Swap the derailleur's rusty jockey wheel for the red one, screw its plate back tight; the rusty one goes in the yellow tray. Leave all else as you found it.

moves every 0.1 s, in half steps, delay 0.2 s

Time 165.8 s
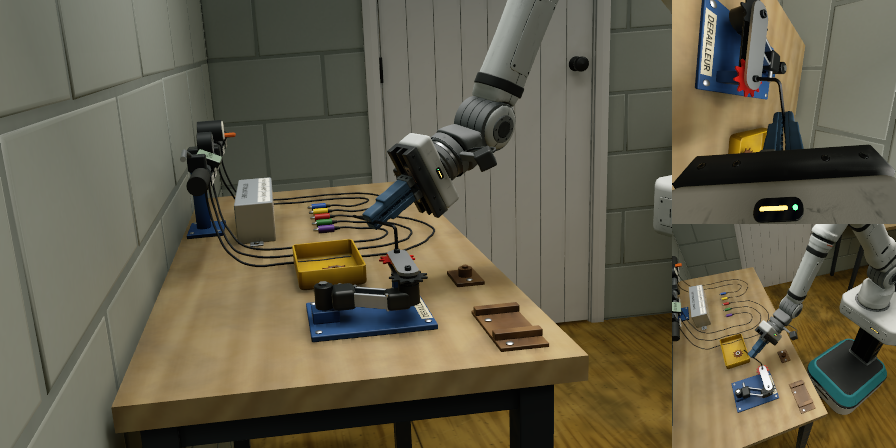C514 R507559492422548460459412476003e599450524

R511500506498524500500
R511500506498524498500
R511500506498524498500
R512500504498524498500
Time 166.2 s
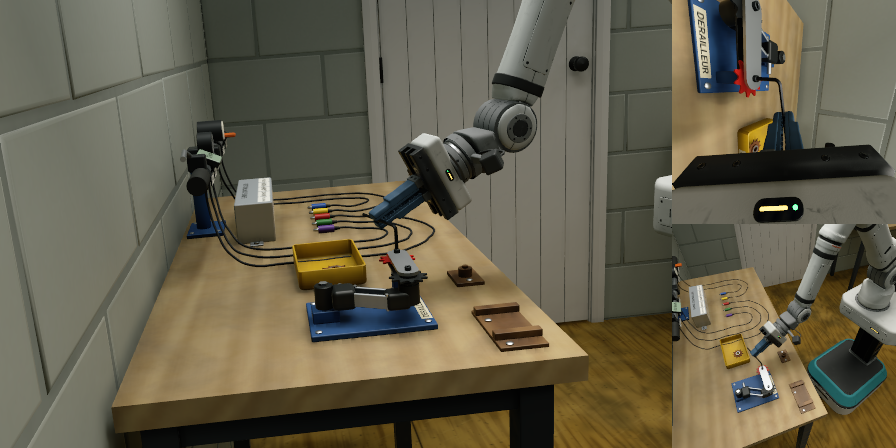C514 R509559493416548474455412483003e601449520

R512500504498524498500
R514500504498524498500
R514500504498524500500
R514500502498524500500
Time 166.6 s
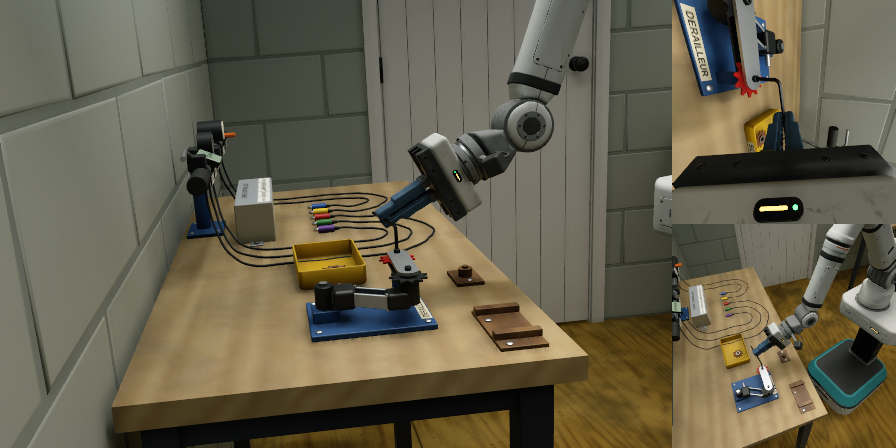C514 R511559494413548489453412491003e603448515

R514500502496524499500
R514500502496524497500
R514500500496524497500
R514500500498524500500
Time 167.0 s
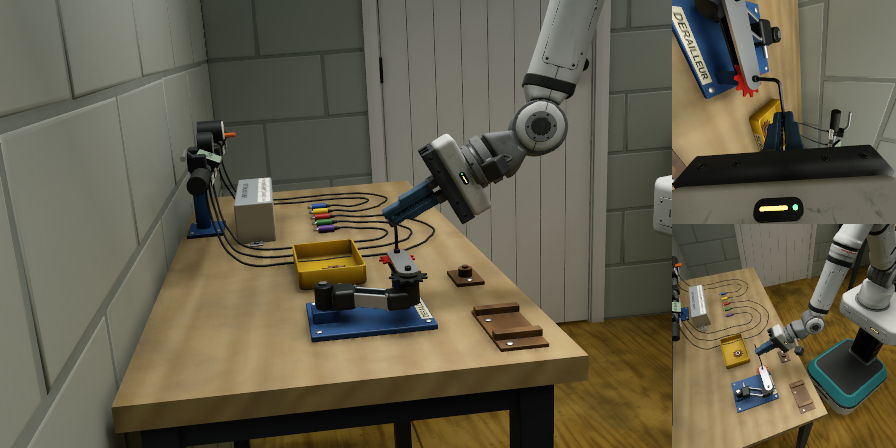C514 R514559494412548504452412499003e605449510

R514500500498526500500
R514500498496526499500
R514500498496524499500
R514500498498524500500
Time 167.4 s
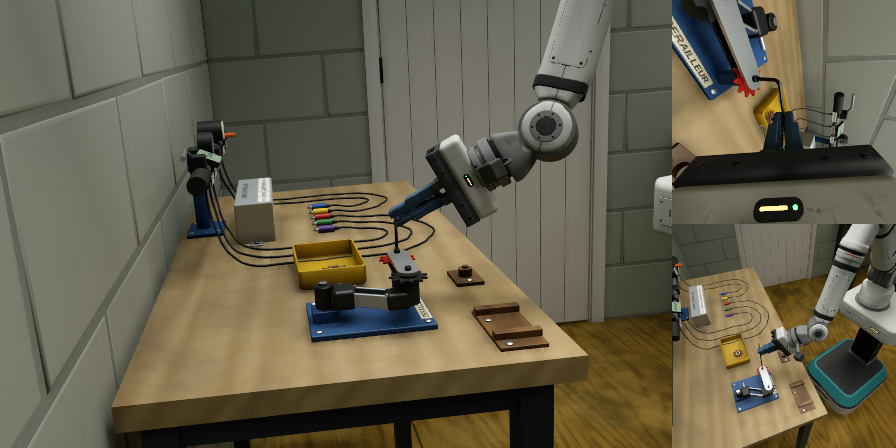C514 R516559494414548520453412507003e607450505

R515500496498524500500
R515500496496526499500
R515500494496524499500
R515500494498524500500
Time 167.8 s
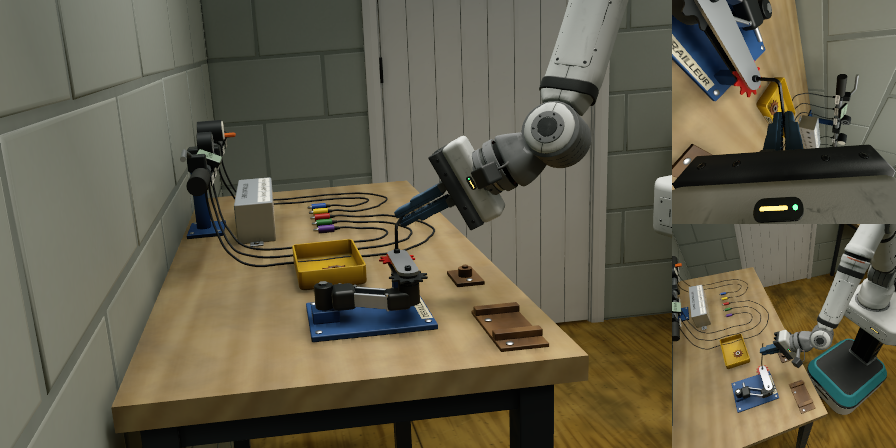C514 R518559494419548534455412515003e607451501

R513500494498520500500
hold
hold
hold
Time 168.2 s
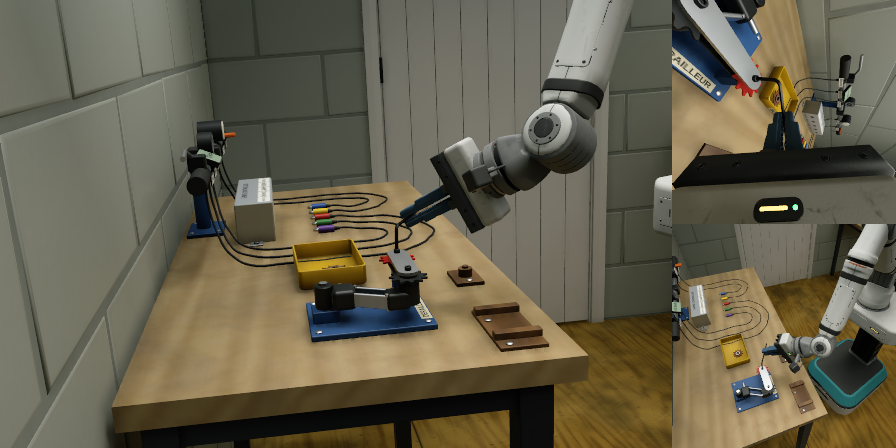C514 R520559493425548546457412522003e607454497

R503500496498498500500
R500498498498492502500
R496498499498488502500
R494498499498486500500
R492496499500484500500
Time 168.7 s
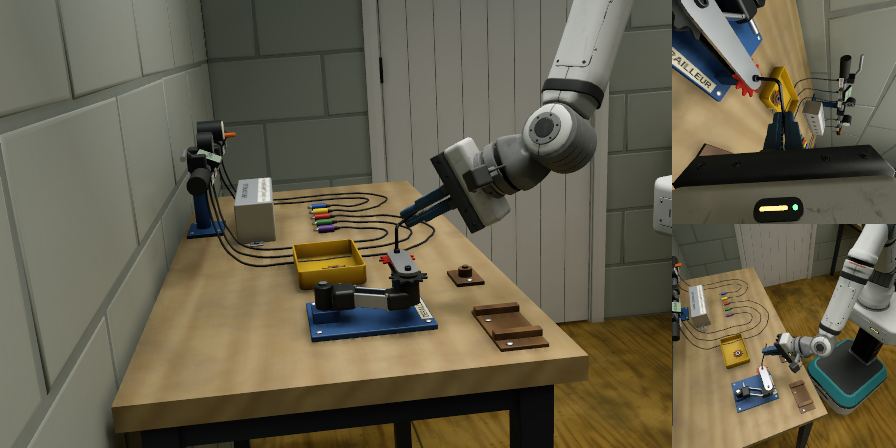C514 R520559493424548544457412522003e607453497

R492494499500482500500
R492494499500482500500
R492492499498484502500
R494492499498488502500
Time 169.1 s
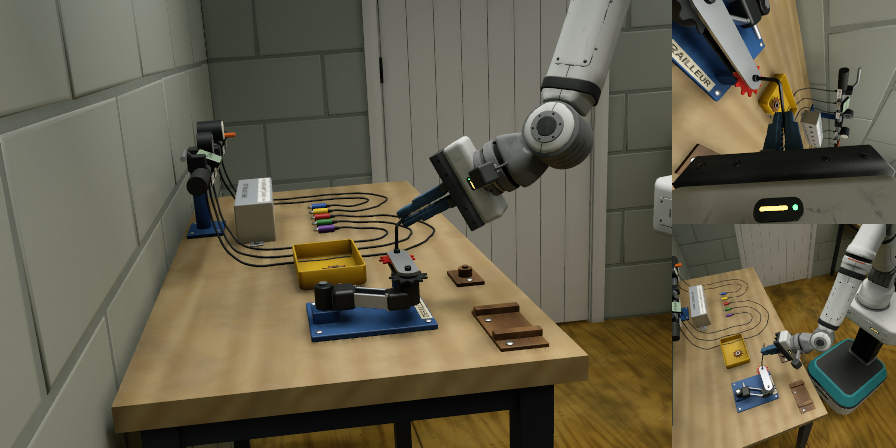C514 R518559494420548535455413517003e607452500

R498494502500492500500
hold
hold
R500498500
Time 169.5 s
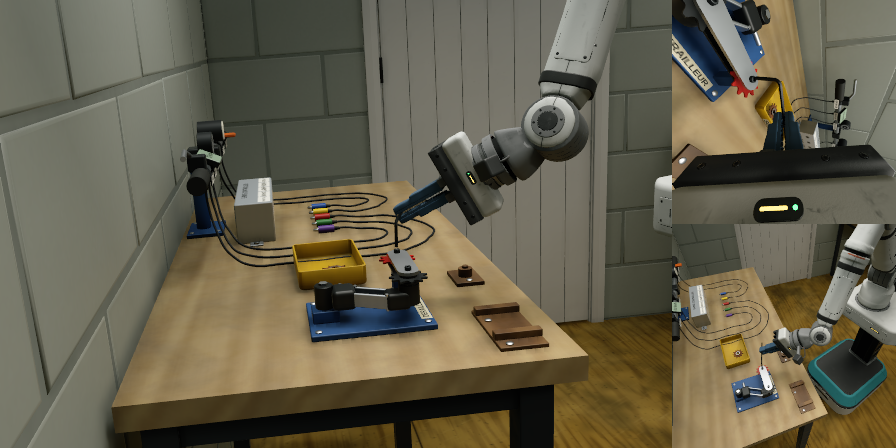C514 R517558494417548527454412513003e608450503

hold
hold
R500496500502498500500
R501492496502494500500
R506488489507482497500
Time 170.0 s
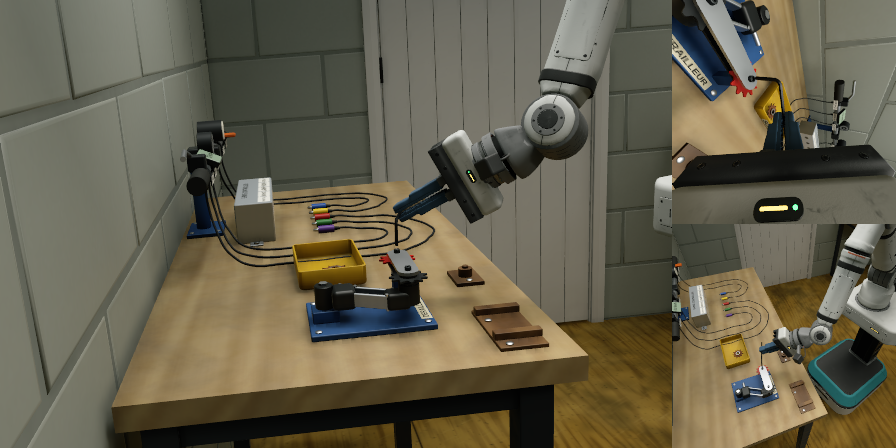C514 R517557494417548527454412513003e608450503

R511488481513468494500
R518492470521452491500
R522500461526440490500
R526506457530434490500
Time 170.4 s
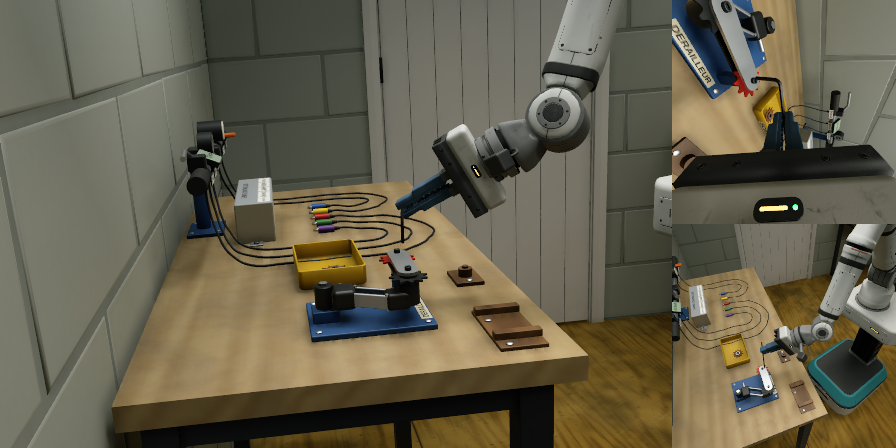C514 R518555491415549519451413502003e610447505

R528510458532432490500
R529514456534432491500
R529514456536432491500
R530516458537432493500
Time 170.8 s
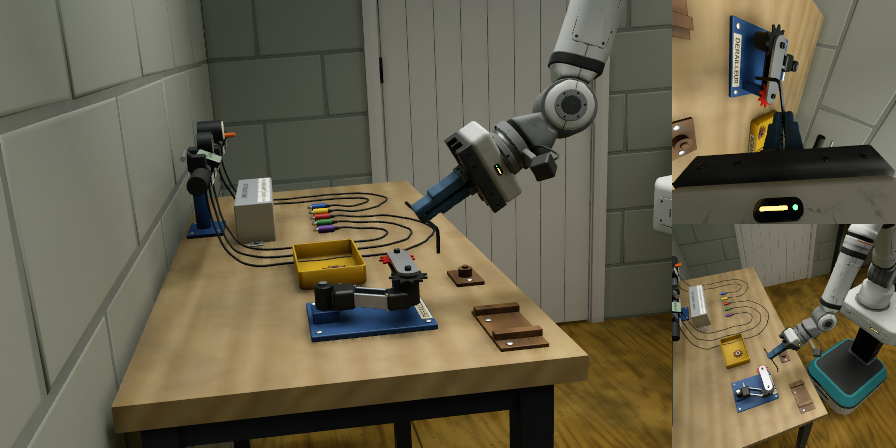C514 R523556483417554490453421461003e613443510

R532516460539432497500
R532518462540434500500
R532518462544434502500
R531518464546432504500
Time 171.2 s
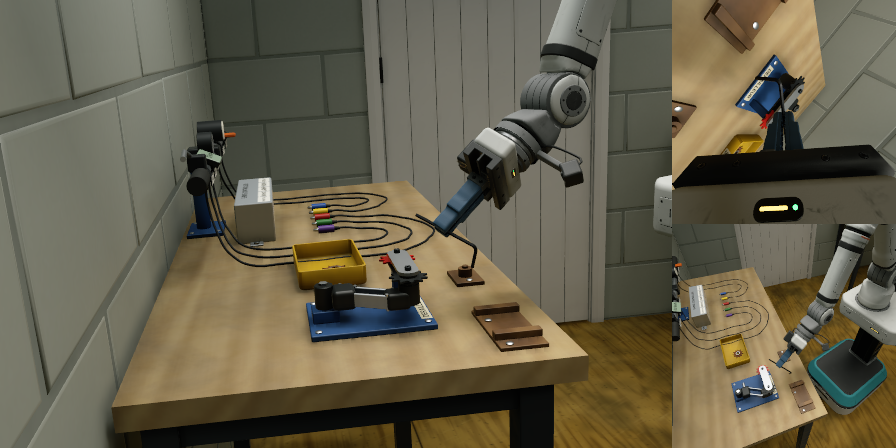C514 R530560474430564468478439424003e614442513

R531518466546432506500
R529520468545434508500
R529520470547434513500
R528522472548434515500
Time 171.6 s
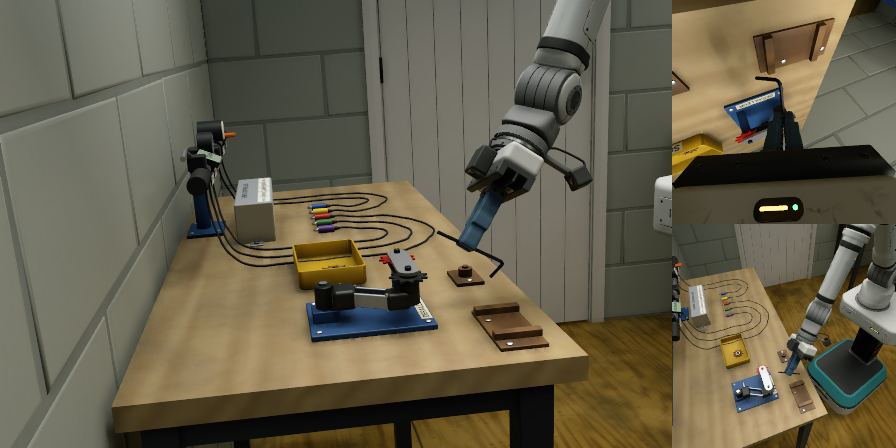C514 R536564467447575461522468408003e614442512

R526522473548434517500
R521522477544440516500
R519520478540446516500
R517516482534456515500
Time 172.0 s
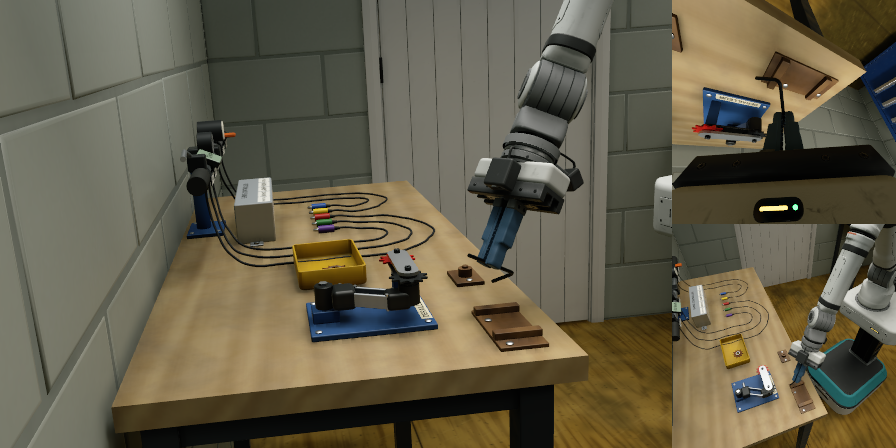C514 R541568460457583466565502424003e614443508

R512510490525468512500
R507506493515478506500
R505506495511484506500
R505506495512484504500
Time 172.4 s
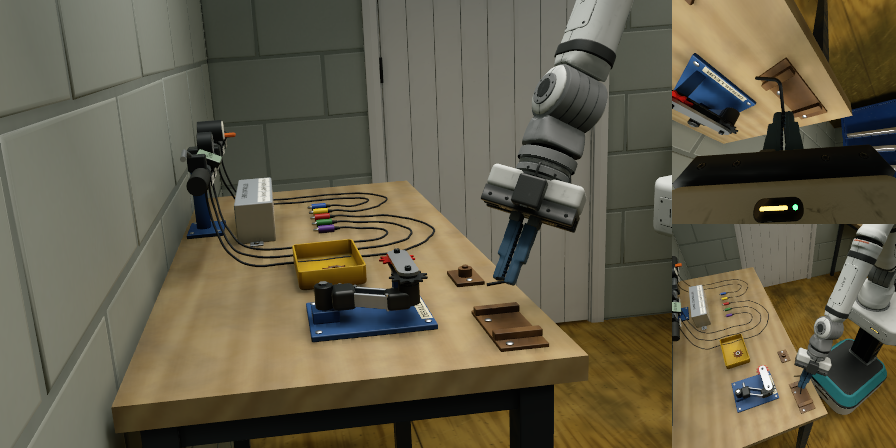C514 R545571457458587473584526453003e615445503

R505506495511484506500
R505506495511484506500
R505506493513484506500
R507508493515482506500
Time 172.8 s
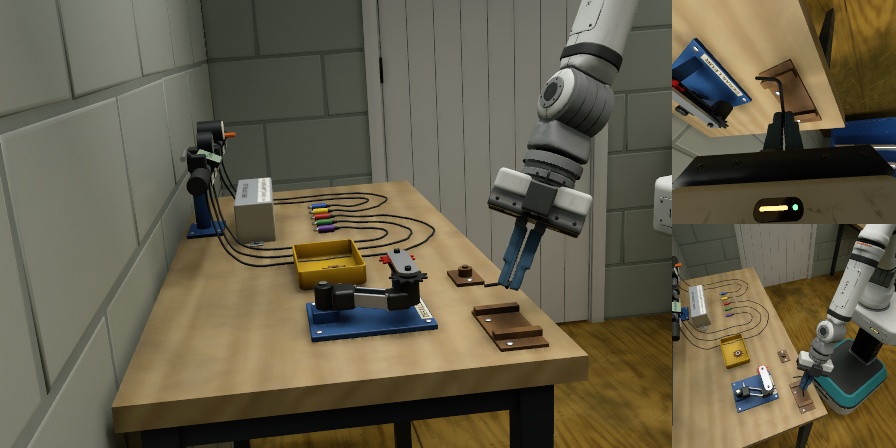C514 R546573456458587475588533466003e615446501

R509520491525468512500
R512532488532456517500
R508534489526464514500
R505526495515480508500
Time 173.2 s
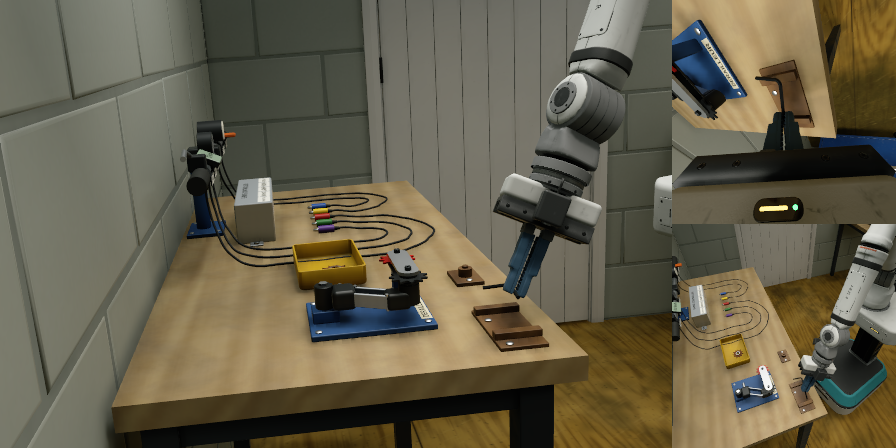C514 R547575454457588480590541486003e615447498

R502518500
R500512500500498500510
R500506500500500500506
R500502500500500500500
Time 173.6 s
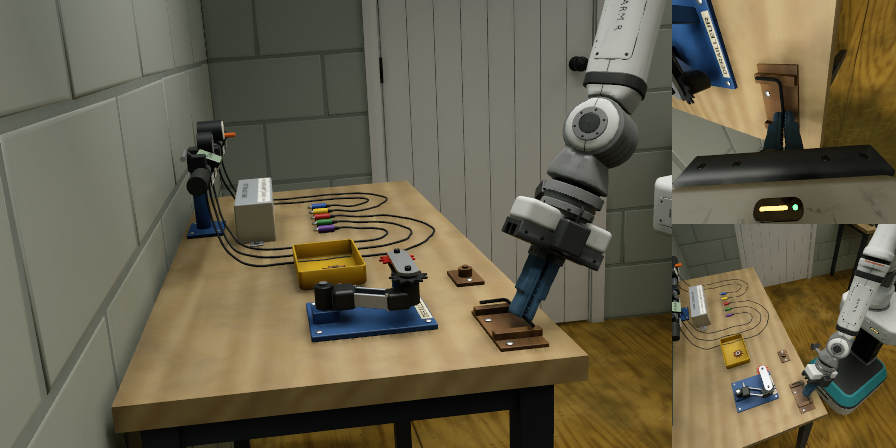C514 R548581453454587483588547508003e613451494

R502500500
hold
hold
R504496501
R506488503
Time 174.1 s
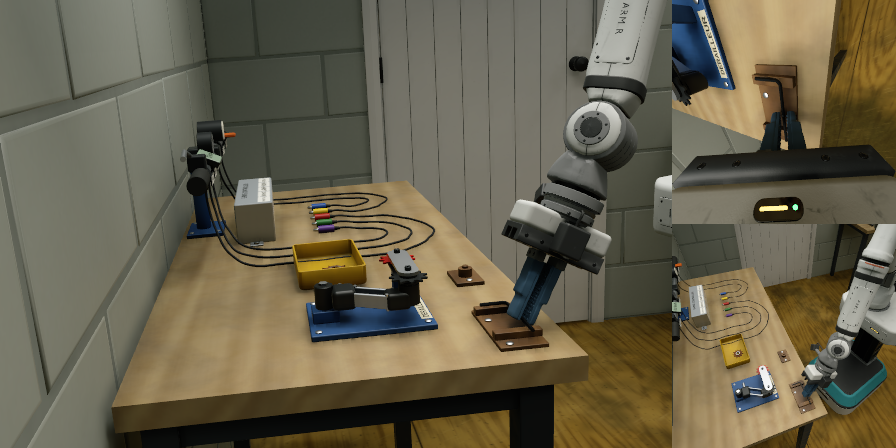C514 R548582453454587483588548508008e613451494

R513472508
R520454513498500502540
R528430518495500505540
R533414523495498507540
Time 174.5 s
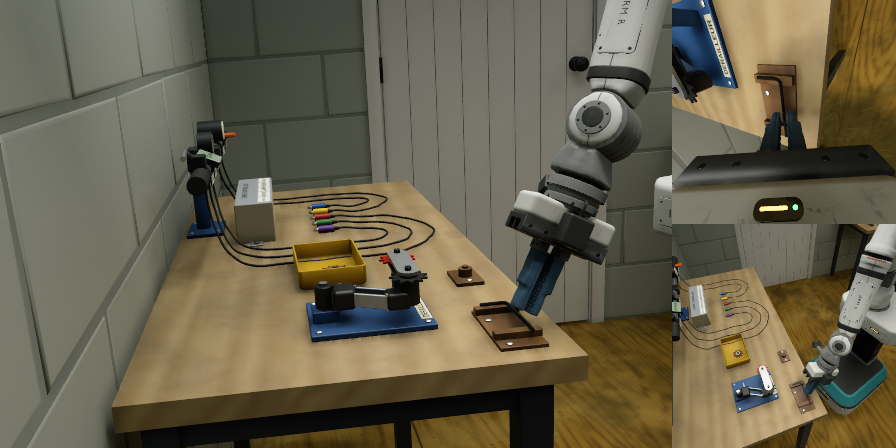C514 R550578454454587483588547508008e615449495

R537406525493498509540
R535410525493500509540
R525432520493500507540
R516456514495500503540
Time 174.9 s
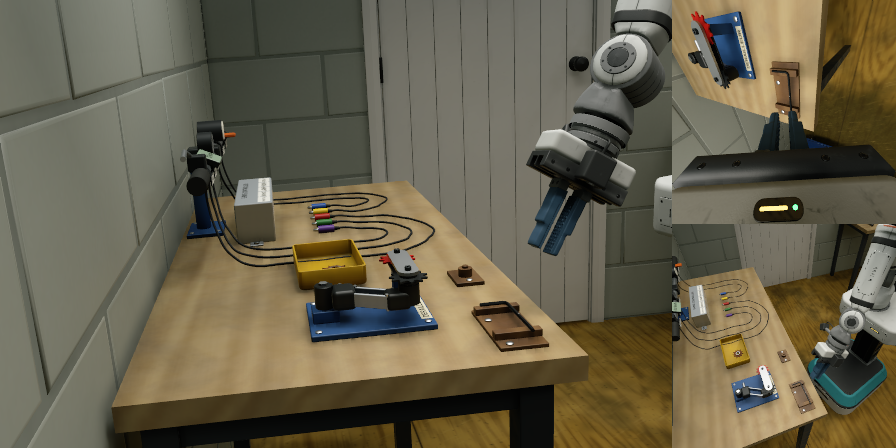C514 R557560458449583478585553506016e627438505

R507482507
hold
hold
R498500500
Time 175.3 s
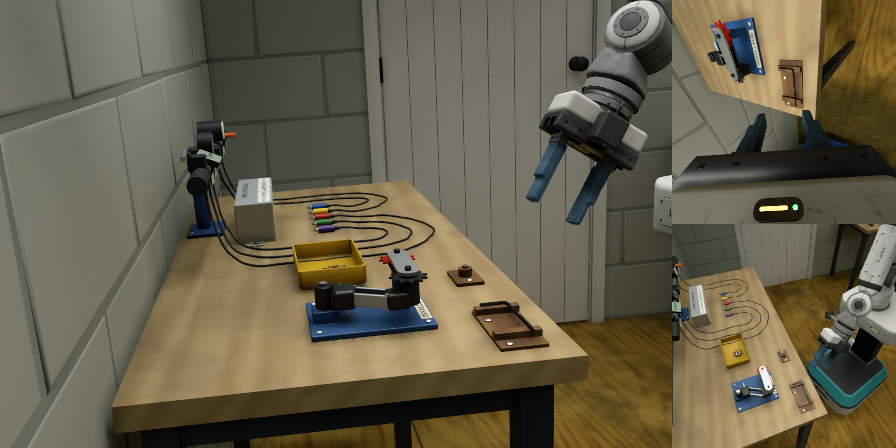C514 R560552461447582476583555505052e636432513

hold
hold
hold
hold
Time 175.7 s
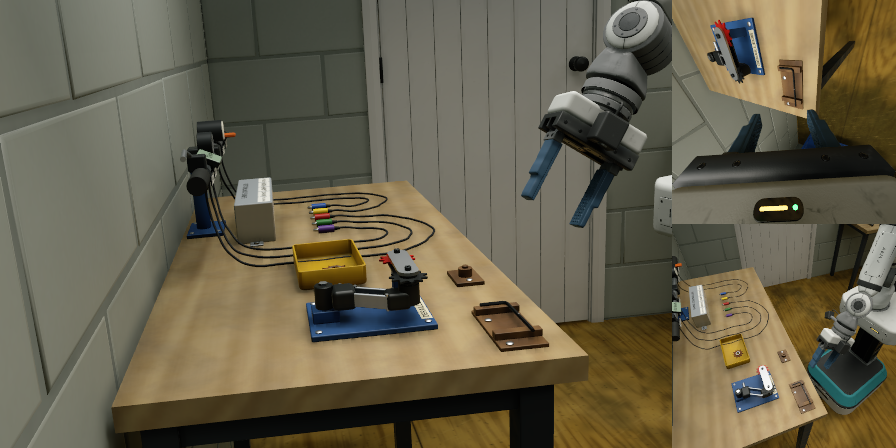C514 R560552461447582476583555505061e636432513

hold
hold
hold
hold
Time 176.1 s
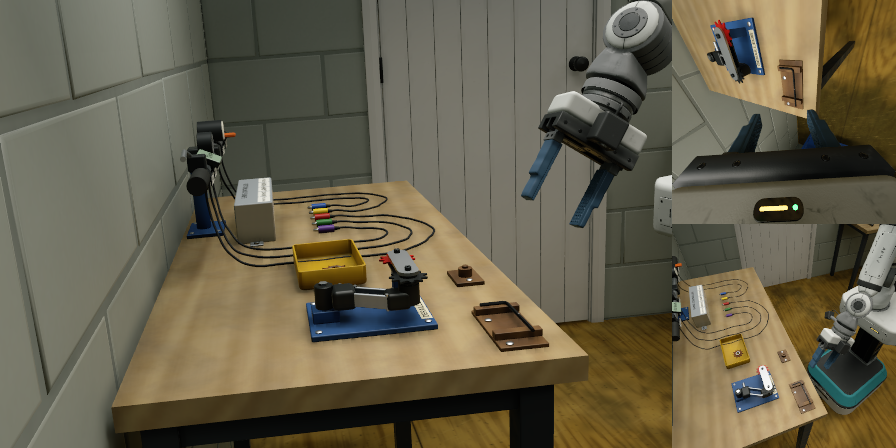C514 R560552461447582476583555505061e636432513

hold
hold
hold
hold
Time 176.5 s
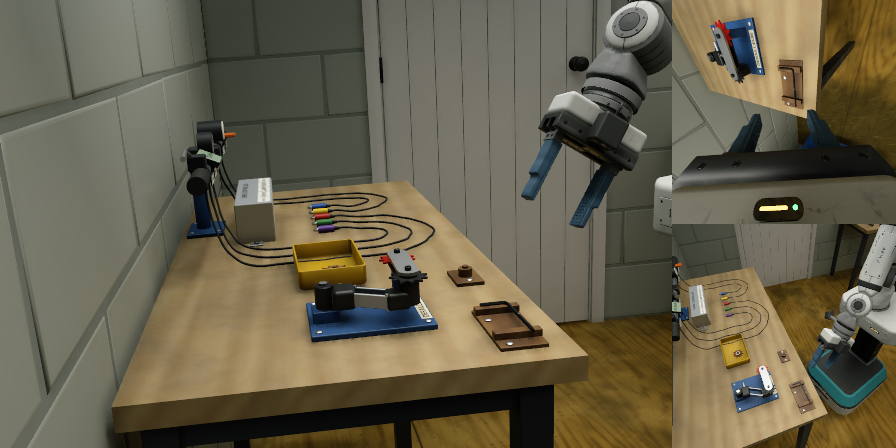C514 R560552461447582476583555505061e636432513

done
